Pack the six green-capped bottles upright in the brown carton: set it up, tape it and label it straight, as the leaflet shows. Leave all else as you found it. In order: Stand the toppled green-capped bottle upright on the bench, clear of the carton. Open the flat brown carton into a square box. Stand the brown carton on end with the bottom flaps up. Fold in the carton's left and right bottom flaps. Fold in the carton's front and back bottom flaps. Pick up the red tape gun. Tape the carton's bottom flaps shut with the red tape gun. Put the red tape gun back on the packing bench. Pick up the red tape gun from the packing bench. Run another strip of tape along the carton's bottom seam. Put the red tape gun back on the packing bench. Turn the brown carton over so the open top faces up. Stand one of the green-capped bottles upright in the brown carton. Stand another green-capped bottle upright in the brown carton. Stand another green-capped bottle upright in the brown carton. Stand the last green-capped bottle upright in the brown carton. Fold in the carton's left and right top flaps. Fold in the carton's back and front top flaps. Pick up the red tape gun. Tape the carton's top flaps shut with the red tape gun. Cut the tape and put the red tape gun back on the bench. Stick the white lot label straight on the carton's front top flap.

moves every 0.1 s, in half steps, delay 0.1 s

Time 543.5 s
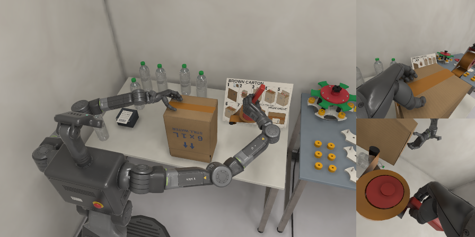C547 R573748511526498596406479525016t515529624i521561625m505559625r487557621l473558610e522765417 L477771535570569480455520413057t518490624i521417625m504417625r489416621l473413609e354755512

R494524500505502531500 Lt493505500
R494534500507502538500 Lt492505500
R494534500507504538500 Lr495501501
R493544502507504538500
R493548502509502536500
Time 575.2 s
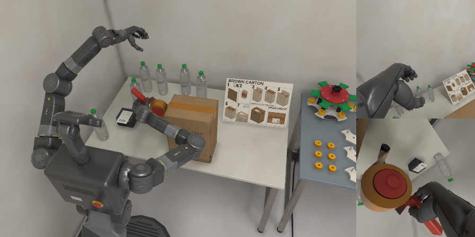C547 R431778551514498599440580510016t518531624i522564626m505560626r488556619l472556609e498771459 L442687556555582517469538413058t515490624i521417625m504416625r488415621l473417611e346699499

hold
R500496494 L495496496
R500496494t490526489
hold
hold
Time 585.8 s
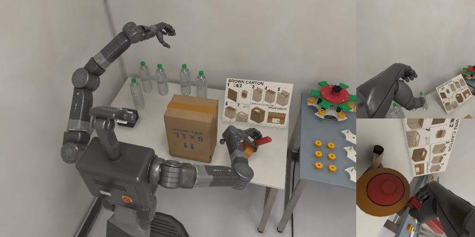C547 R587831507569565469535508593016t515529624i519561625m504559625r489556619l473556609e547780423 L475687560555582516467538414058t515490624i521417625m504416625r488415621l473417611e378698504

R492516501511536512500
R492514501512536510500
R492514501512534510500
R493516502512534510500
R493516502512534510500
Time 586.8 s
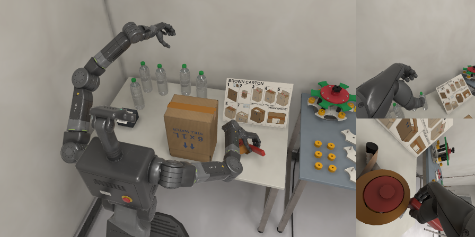C547 R583844508527586457583502556016t513528625i520560625m505559625r489557620l473556609e537788437 L475687560555582516467538414058t515490624i521417625m504416625r488415621l473417611e378698504

R490526499519532505500
R490526499520532504500
R490528499520532504500t503531488i499486495m500494498e487510512
R490528499520532501500e487510512
R489528501521532500500e484512510
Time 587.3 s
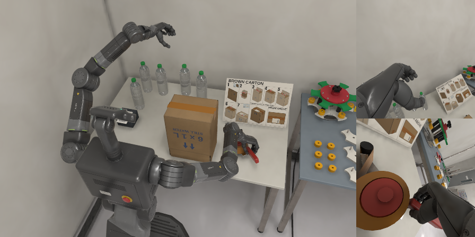C547 R580852508512594468596498529017t513527625i521559624m505559625r489558620l473556609e533792440 L475687560555582516467538414058t515490624i521417625m504416625r488415621l473417611e378698504

R487532500523532498500
R488532498521532497500
R488534498521532497500t504531488
R490530499520532498500t505531488l498500500
R490520499514522499500
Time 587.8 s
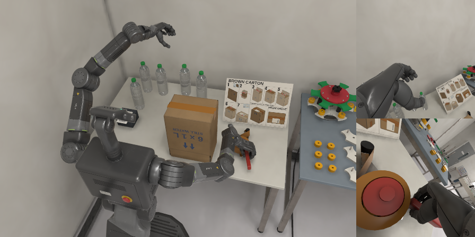C547 R577862509506599485600494500016t513528624i521559625m505559625r489559620l472557609e529796442 L475687560555582516467538414058t515490624i521417625m504416625r488415621l473417611e378698504

R494508498
hold
R498500499
hold
Rt505525491i499487495m500494497
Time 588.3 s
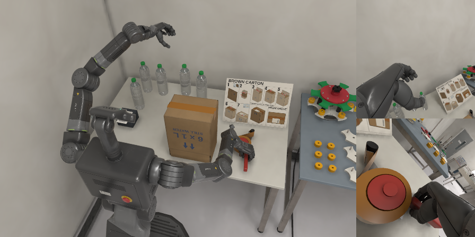C547 R576865509505599491599494490016t513529624i521561625m505560626r489559621l471558610e527797442 L475687560555582516467538414058t515490624i521417625m504416625r488415621l473417611e378698504

Rt502511497i500494498m500497499r500498499l500499500
Rt500499500i500501500m500501500r500501500l500501500
Rt500499500i500501500
Rt500499500i500502500m500502500r500502500l500502500
Rt500499500i500502500m500502500r500503500l500503500
Rt500496500i500504500m500505500r500505500l500505500
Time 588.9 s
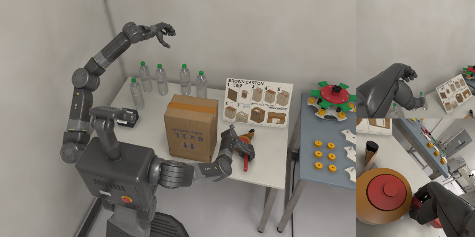C547 R576865509505599490599494490021t513526624i521563626m504562626r489561621l471560610e527797443 L475687560555582516467538414058t515490624i521417625m504416625r488415621l473417611e378698504

Rt501491500i500509500m500511500r500510501l498514499
Rt502488500i500514500m500513500r500511501l500514500
Ri500513500m500513500r499511501l501516500
Rt501495500r499510500
Rl501506499
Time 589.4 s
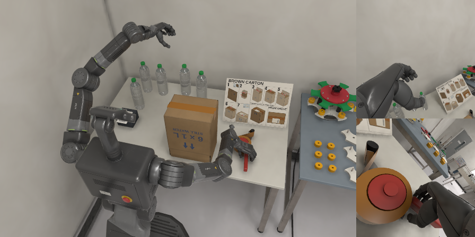C547 R576865509505599490599494490048t515515624i522578626m504577626r488575622l471578610e527798443 L475687560555582516467538414058t515490624i521417625m504416625r488415621l473417611e378698504

hold
hold
R498494499
R498472499
R498446499
R497430497
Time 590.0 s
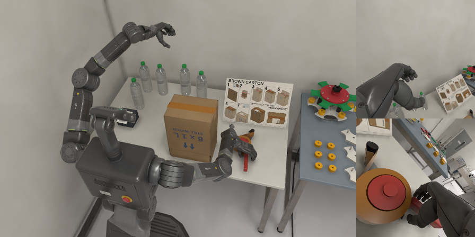C547 R576863509505599490599494490051t515514624i522579626m504579626r488580622l472582609e527797442 L475687560555582516467538414058t515490624i521417625m504416625r488415621l473417611e378698504

R497426497
R497426500
R498428499
R498450499e517482496
hold
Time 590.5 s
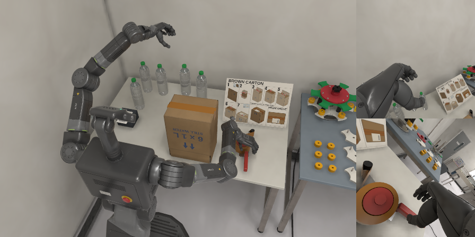C547 R576845509506599491599493490051t515514624i521579626m504579626r488580622l472582609e533794438 L475687560555582516467538414058t515490624i521417625m504416625r488415621l473417611e378698504

hold
hold
hold
R496496499
Lt502499501i500498500
Lt523489501i501484498m499492502r499498500
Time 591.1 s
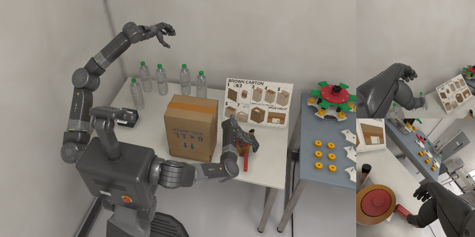C547 R576843509505599490599494490051t515514624i521579626m504579626r488580622l472582609e534792438 L475687560555582516467538414058t515490624i521417625m504416625r488415621l473417611e378698504

Lt548464490i503462490m499473502r499488500l498493498
Lt553441473i505451480m500453493r497461493l492477490
Lt530428457i505457475m501441476r496453485l489467482
Lt497437457i503478484r496460482l489468479
R498496499 Lt485461472i501492492l493478481
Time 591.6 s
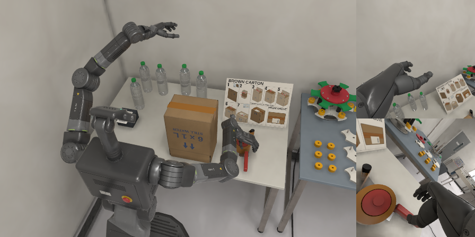C547 R576843509505599490599494490051t515514624i522579626m504579626r488580622l472582609e534792438 L475687560555582516467538414053t574436602i525367608m504370620r485381617l468400605e378698504

Lt485481487i500496495m500493493r499490491l496489489
Lt493494497r499492492
Rt502501500i500502500 Lt495498501l499497496
Rt523511500i500512500m500509501r500503500 Lt497499501
Rt546534490i502534494m499525502r499516501l498506499 Ll500498498
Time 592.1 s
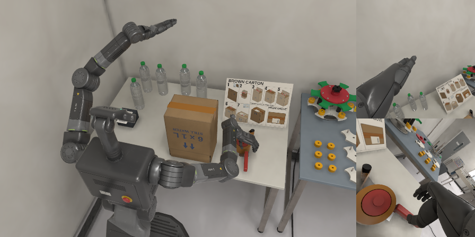C547 R576843509505599490599494490051t515514624i522580626m504579626r488580622l472582609e534792438 L475687560555582516467538414030t557397574i526357597m505347602r482356598l460378587e378698504

Rt552556473i504550482m500556490r497538495l495515496
Rt530569458i504546476m500560479r496553483l491530487
Rt498562457i503530479m501546476r496546477l491529483 Lt501500500
Ri502515487r498522486l493525481 Ll500498498
Rt489515490i501507493m500508492r499510491 Lt501500500
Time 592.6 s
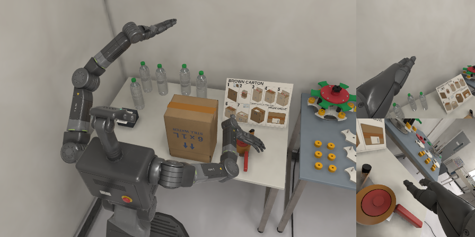C547 R576843509505599490599494490040t573586585i526636604m504645610r484633609l464609598e534792438 L475687560555582516467538414029t555396575i526357597m505346602r482355597l460377585e378698504

Rt491504499r499506494 Lt498499500
R493482499503498503500t496502500l499502497 L497502497498500499500t501500500
R483442504508496506500t499501499i500499500 L495514496497498495500l500501501
R475408508509496511500t500501499i500499500 L497524495494494492500t501500500
R469394508511494512500t499500500i500503496 L495528493492494491500
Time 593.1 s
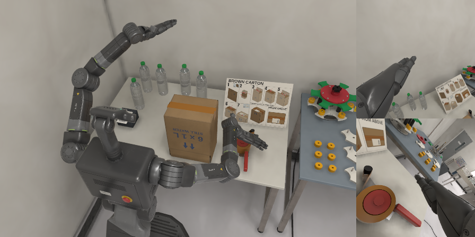C547 R575838510503600493599496491029t557603575i526640601m504653602r482645597l460623585e535791437 L475688560556581515468538413030t557396574i526357597m505346602r482355597l460376584e377699505

R469394508511494515500t498501500 L497528495492494491500l500501501
R469394508511494515500i501505494 L498530496491494492500
R471392510511494515500e515466510 L498530496491494492500
R469396508510494513500e514464514 L498528493494496492500t499500500
R469394508512494513500t501500500 L497528495492496491500
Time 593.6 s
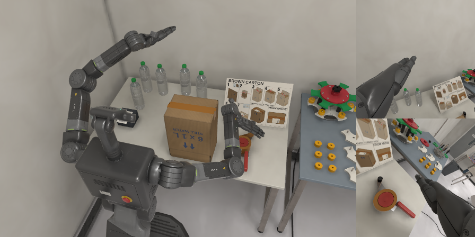C547 R567811513491600503600509496028t556604574i526640601m504653602r482645597l460623585e540784437 L475696559561578512476533409030t557396574i526357597m505346602r482355597l460377585e372703508

R468398507512494513500 L497530495492494491500
R467402509514492514500i500503496e513456516 L496536492491494489500e484510507
R463408510516492519500e520446504 L498544490489494488500
R461416509519492518500i500499500e520450498 L498552490488492487500
R455428509522492521500t499500500i500503496e514464496 L498560490486490486500
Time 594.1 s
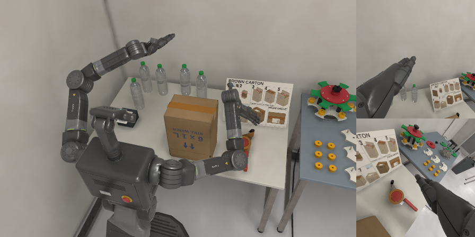C547 R558784516477596514597522504028t557604574i526641601m504653602r482645597l460623585e543774440 L476706557568573510484528405030t556396574i526357597m505346602r482355597l460377585e367706510

R451438511525490523500e513472490 L498566487483488483500
R450446510528490523500e515476482 L496574486481488482500
R451456506529490522500e518484466 L496580483483488480500
R453470503529492522500e514498465 L495584481483488480500
R456484502529492522500e508516462 L495588478481488482500
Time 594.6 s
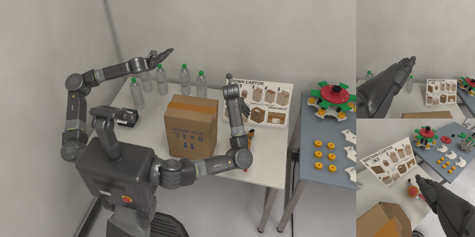C547 R546769519458585532590538519028t556604574i526641601m504653602r482645597l460623585e547766436 L476724555578562508498515401030t556396574i526357597m505346602r482355597l460377585e361715514

R459498499530492523500i500499500 L492592478480488480500
R461506496530492520500i501503496 L491592474481488479500
R464514493531494519500 L488596471481486479500
R466522487531494519500 L484596466481486479500
R470530483530494517500 L481596460480488480500
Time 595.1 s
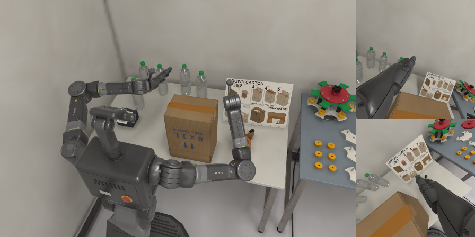C547 R535768520440564549580547537028t556604574i526640601m504653602r482645597l460623585e549774424 L475748548587548508511498401030t556396574i526357597m505346602r482355597l460377585e358732519

R471538481530496515500i500503496 L479598456480488480500e487616502
R471544478530496515500i500499500 L476596454481488479500e488644493
R472552474529496512500i500503496 L470594451481486479500e485658477
R473560470529496512500i500503496 L464590446481486479500e482658459
R477562465528496510500 L462584442481488479500e479654441
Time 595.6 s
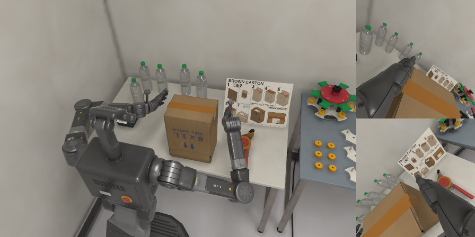C547 R527778515430540560572545553028t556604574i526639602m504653602r482645597l460623585e544788404 L470774537594533512520478405030t556396574i526357597m505346602r482355597l460377585e354764518

R477568462528496510500 L459586440483488480500e475650421
R480558468524496509500 L466574448484488484500e479624419
R489530483512498505500 L480538470491494489500e489566451
L494512492e496520483
hold
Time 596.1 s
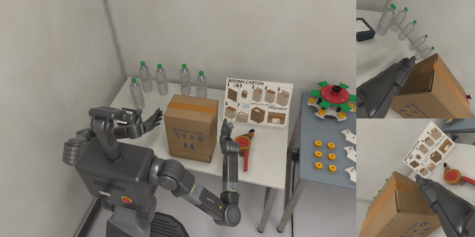C547 R523791507426520564566538564028t556604574i526640601m504653602r482645597l460623585e530803388 L462791524596520518524462411030t556396574i526357597m504346602r482355597l460377585e349796501

hold
R497500500500500500500
hold
L497500500
L497500503
